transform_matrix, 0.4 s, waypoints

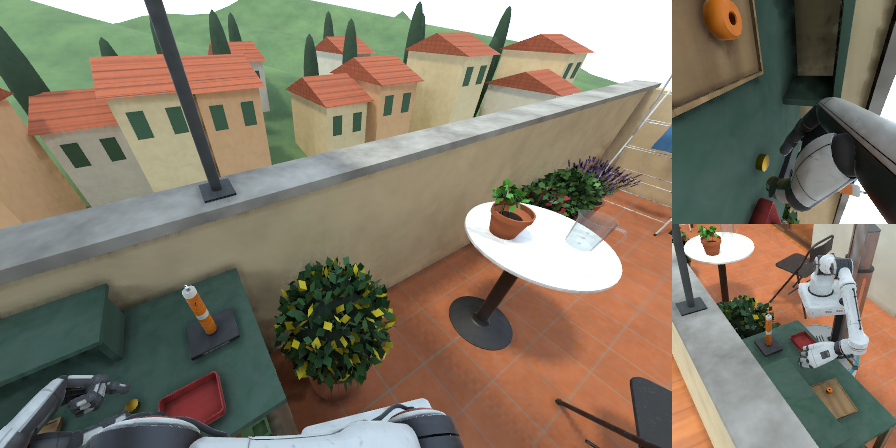R 310 589 807, 29 -70 -66, 92 39 -1, 24, tips 21 35 176, 21 98 178, 9 63 101, -14 58 91, -30 54 82. Base. Camera 24 143 1485, 77 -16 -62, -20 -98 0
matrix: -0.263 0.920 0.289 0.310 0.603 0.391 -0.695 0.589 -0.753 -0.008 -0.658 0.807; gripper: 0.024; thumb: 0.021 0.035 0.176; index: 0.021 0.098 0.178; middle: 0.009 0.063 0.101; ring: -0.014 0.058 0.091; little: -0.030 0.054 0.082
base: 0.000 0.000 0.000

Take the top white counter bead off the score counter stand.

matrix: -0.367 0.920 0.137 0.311 0.851 0.392 -0.349 0.585 -0.375 -0.011 -0.927 0.822; middle: 0.009 0.062 0.106; ring: -0.014 0.057 0.093; little: -0.030 0.055 0.085
